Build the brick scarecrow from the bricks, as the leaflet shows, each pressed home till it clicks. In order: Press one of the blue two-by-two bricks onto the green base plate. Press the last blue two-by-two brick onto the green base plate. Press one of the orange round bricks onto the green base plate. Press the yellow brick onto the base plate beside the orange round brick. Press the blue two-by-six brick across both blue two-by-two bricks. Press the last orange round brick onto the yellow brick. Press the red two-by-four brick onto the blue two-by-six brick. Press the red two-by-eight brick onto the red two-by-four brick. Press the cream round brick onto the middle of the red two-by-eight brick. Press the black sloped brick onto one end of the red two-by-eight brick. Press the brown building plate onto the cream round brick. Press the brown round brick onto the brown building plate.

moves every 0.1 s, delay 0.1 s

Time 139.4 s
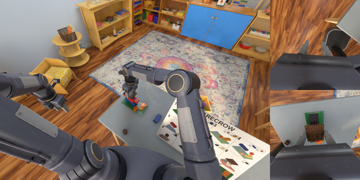C552 R495663370500600500561500579063e544574316 L398647330500600500598500481045e424536278

R501503499
R501502499
R501507498
R502514497
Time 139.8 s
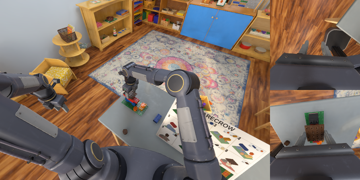C552 R495664370500600500561500579063e543574316 L398647331500600500598500481045e424536278

R502514497
R502511497499499499500
hold
hold
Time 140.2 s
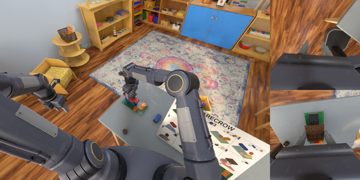C551 R495665371499600501561500579063e543575317 L398647331500600500598500481045e424536278

R501505498
R501500498499500500511
R501499498
hold
hold
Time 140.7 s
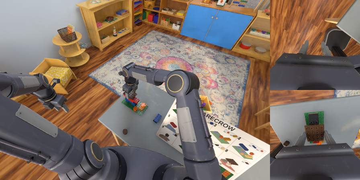C552 R495665370500600500561500579063e543575316 L398647331500600500598500481045e424536278

hold
hold
R500497499
R500489499
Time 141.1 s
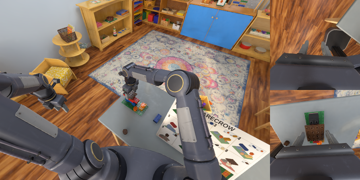C552 R495665370500600500561501579074e543575316 L398647330500600500598500481045e424536277

R500479498500499499500
R499474487501495499500
R497477474500491500472
R495490461500488500500e511479488
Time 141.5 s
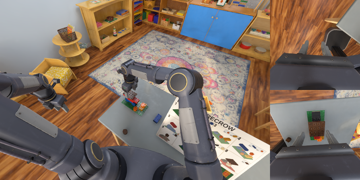C552 R494657367501600500557500582074e544570314 L398647330500600500598500481045e424536277

R493504451500486500500
R492512446500486500500
R492513447500486500500
R492515447500486500500
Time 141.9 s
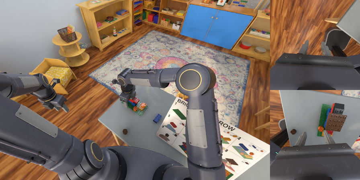C552 R491658347500600500540499592053e547562309 L398647331500600500598500481045e424536278

R493515448499486500500
R492516447499486500500
R492519450500486501500
R494526458500487501500
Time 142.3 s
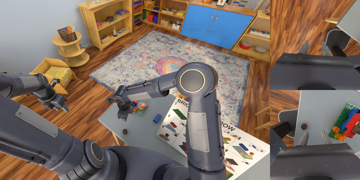C552 R487665325500600500520500598046e545557305 L398647331500600500598500481045e424536278

R496533467499488500500
R498533479499490500500
R499526490500493500500
R500519496
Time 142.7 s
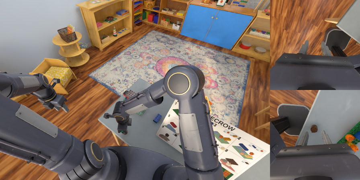C552 R486678314500600500504500600046e537560305 L398647331500600500598500481045e424536278

R501514498
R501507500500500500500
hold
hold
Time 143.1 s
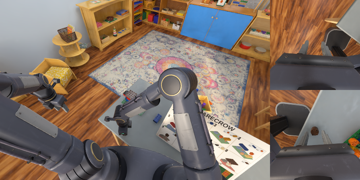C552 R486683313500600500502500600046e534563307 L398647331500600500598500481045e424536278

hold
R500506499
R501512499500499500500
R501514499
R501511499
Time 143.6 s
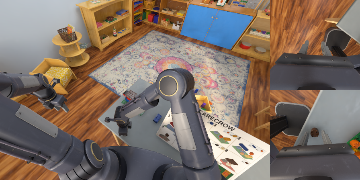C552 R486686313500600500501500600046e533565308 L398647331500600500598500481045e424536278

hold
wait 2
R501500499500500500471
hold
hold
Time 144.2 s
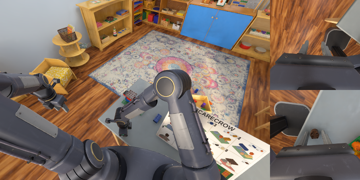C552 R486689313500600500501500600046e531567309 L398647331500600500598500481045e424536278

hold
hold
hold
hold
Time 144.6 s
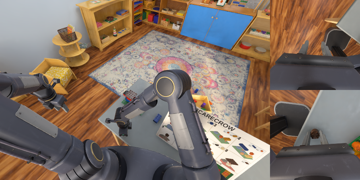C552 R486689313500600500501500600030e531567309 L398647331500600500598500481045e424536278

hold
R500495499e504499501
R500487499e508494499
R502478505501503501500e514489497
R504471516501507500500e519487496
R505468528500511500500
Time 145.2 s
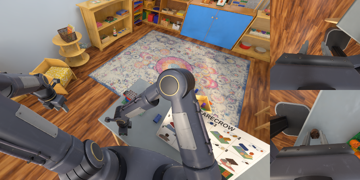C552 R486684314500600500503500600030e535564308 L398647331500600500598500481045e424536278

R507469539499513500500
R508473544500514500500
R508474546500515500500
R508474546500515500500
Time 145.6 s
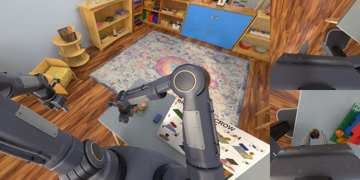C552 R488671329500600500520500598030e544561308 L398647331500600500598500481045e424536278

R508474545501514500500
R508473546501514500500
R508474546500514500500
R508477546500514500500
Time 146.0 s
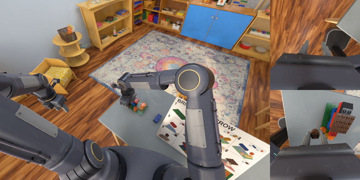C552 R491660349500600500541500591030e547563309 L398647331500600500598500481045e424536278

R508481544501513500500
R507491536501511500500
R505505523501508500500
R502514510501505500500
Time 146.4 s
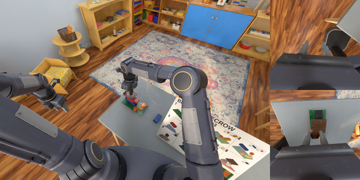C552 R494653367500600500557500582030e545568313 L398647331500600500598500481045e424536277

R501513503
R501510500
R501507498
hold
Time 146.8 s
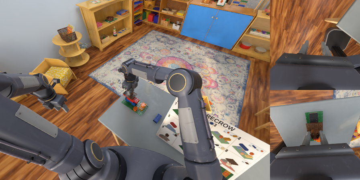C552 R495658370500600500561500579030e544572315 L398647330500600500598500481045e424536277

R501500499
hold
hold
R500502499
R500504499
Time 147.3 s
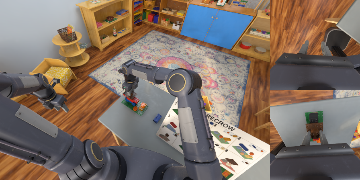C552 R495660370500600500561500579030e544572315 L398647330500600500598500481045e424536277

R501503499
R501502499
R501506498
R502510497
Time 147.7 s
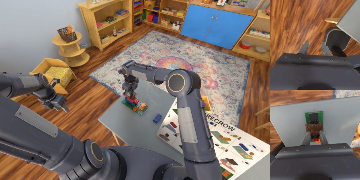C552 R495661370500600500561500579030e544573315 L398647330500600500598500481045e424536277

R502510497
hold
hold
R501503498
R501500498499500499511
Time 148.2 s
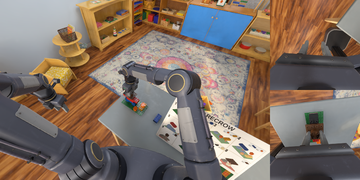C552 R495662371500600501561499579030e544573316 L398647331500600500598500481045e424536278

R501499498
hold
hold
R500499499
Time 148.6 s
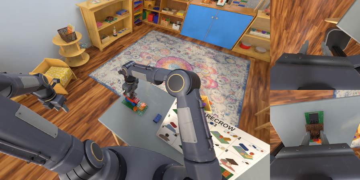C552 R495662370500600500561500579040e543573316 L398647331500600500598500481045e424536277

hold
R500497499
R501486499
R503474498
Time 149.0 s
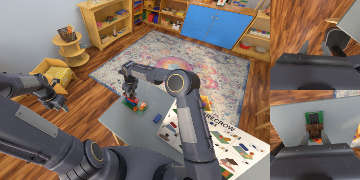C552 R495661370501600500561500579041e543573315 L398647330500600500598500481045e424536277

R511465495
R521463492500500500529e521478489
R531468489e530477487
R538476485
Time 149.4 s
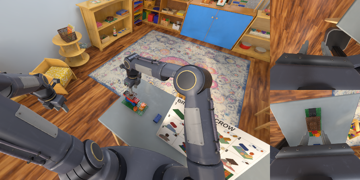C552 R501647368500600500561499579041e548566312 L398647330500600500598500481045e424536277

R540483484
R538487485
R532491488
R522493491
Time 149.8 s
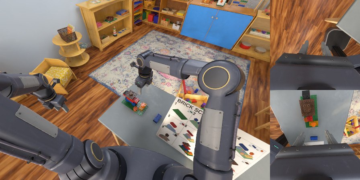C552 R516640362500600500561499579070e561556305 L398647331500600500598500481045e424536278

R512496495
hold
hold
hold
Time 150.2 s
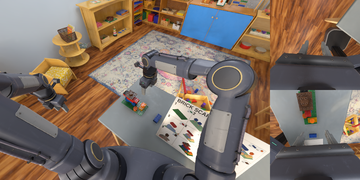C552 R521639361500600500561500579070e565554302 L398647331500600500598500481045e424536278

hold
hold
hold
hold
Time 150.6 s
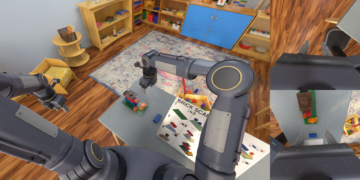C552 R521639361501600500561500579070e565554302 L398647331500600500598500481045e424536278

hold
hold
hold
hold
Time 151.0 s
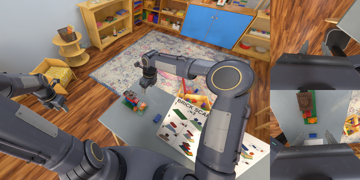C552 R521639361501600500561500579070e565554302 L398647331500600500598500481045e424536278

done
